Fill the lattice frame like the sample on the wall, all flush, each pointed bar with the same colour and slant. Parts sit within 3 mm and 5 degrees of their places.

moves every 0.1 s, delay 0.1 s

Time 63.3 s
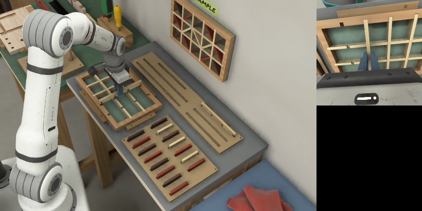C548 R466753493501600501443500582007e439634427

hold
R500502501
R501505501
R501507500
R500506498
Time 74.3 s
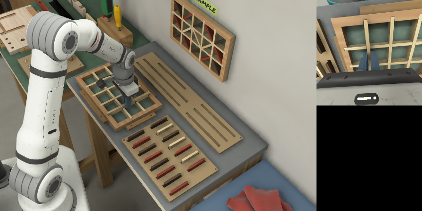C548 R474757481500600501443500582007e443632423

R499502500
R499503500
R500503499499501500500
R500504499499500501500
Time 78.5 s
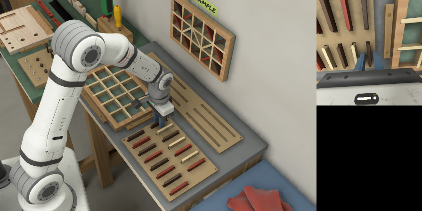C548 R504760462500600500443500582018e458635417

hold
hold
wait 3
R500493500
R500485501
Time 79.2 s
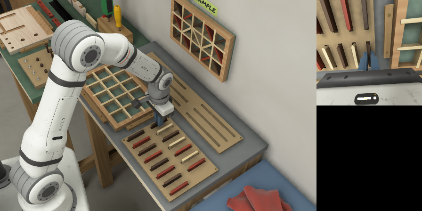C548 R504760462500600500443500582007e458635417

R497476505500497500500
R492474512500493501500
R486479522500489500500
R480488531500488500500
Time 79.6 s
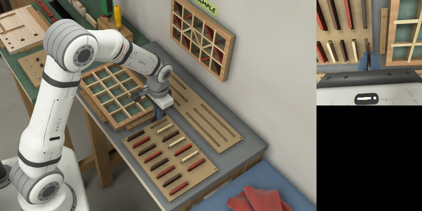C548 R502750465499600500437500578007e453632415

R474495540500487500500
R470499545500487500500
R469500548500487500500
R469500548500487501500
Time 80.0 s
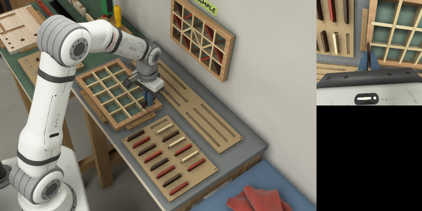C548 R491748482500600499424500565007e449634423

R469500548501487501500
R469500548501487500500
R469500548500487500500
R469500549500487500500
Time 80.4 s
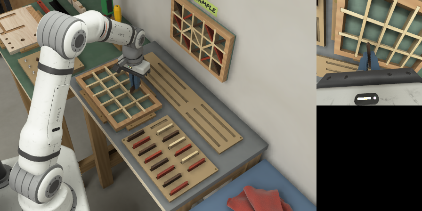C548 R479748500500600499414500552007e446637431

R469502549501488500500
R470503547501488500500
R473505542501487500500
R477507536500487500500
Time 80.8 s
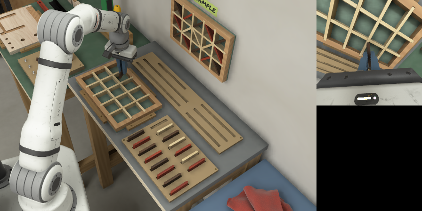C548 R466749520500600499406500535007e441645443

R483509526500489500500
R488509517500491500500
R495506508501494501500
hold
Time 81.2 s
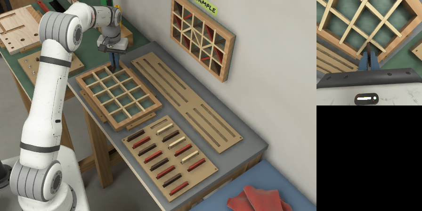C548 R458753532500600499402500518007e439652452

R500500500500500500500
hold
hold
R500504499
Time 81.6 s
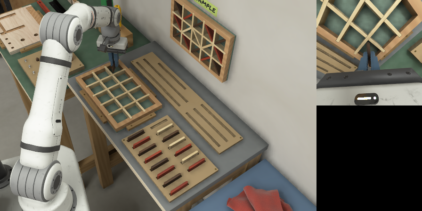C548 R458753532500600499402500517007e439652452

R500509499500500501500
R499512499
R500512499
R500511499
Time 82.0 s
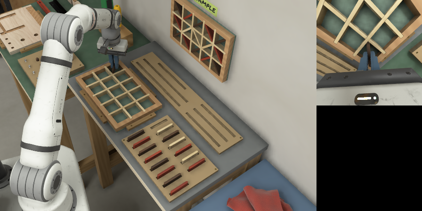C548 R458757532499600499402499517007e439653453

R500509500
R500505500
hold
hold
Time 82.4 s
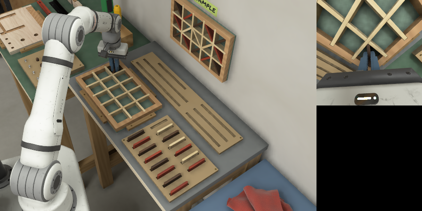C548 R458760532499600499402499517007e439654454

R500501500500500500513
hold
hold
hold
hold
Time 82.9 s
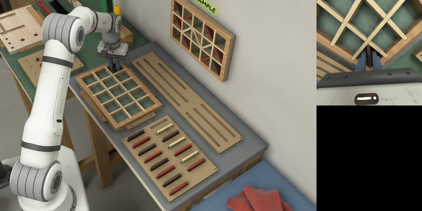C548 R458760532499600499402499517020e439654454

hold
R499498500
R499491500
R500484499
R502479494500503500500
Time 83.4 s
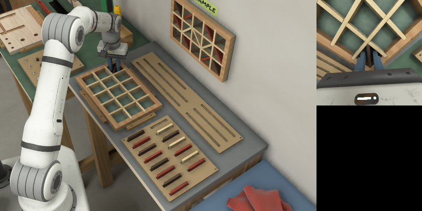C548 R458758532499600499402499517020e439653453

R505479487500507500500
R509484475500510500500
R512491464500511500500
R515497454500511500500
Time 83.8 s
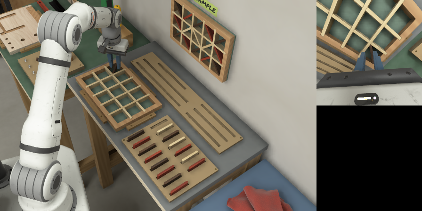C548 R460751524499600500404499528020e440645445

R517499448500511500500
R518499445499512500500
R518499444499512500500
R518500445500511500500
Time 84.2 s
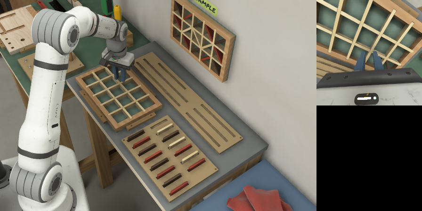C548 R467750506499600500409499541020e441638434

R518500445500511500500
R518499445499511500500
R518499445499512500500
R518500445499512500500
